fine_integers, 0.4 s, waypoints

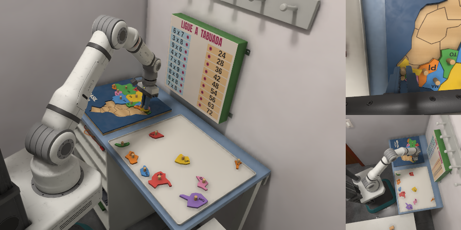R 628 81 823, -12 3 -99, 22 98 0, 10. Camera -298 -617 1580, 71 41 -57, 56 -82 10
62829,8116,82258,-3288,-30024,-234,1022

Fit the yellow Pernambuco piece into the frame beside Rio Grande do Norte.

62771,8073,80119,-3302,-30023,-234,25
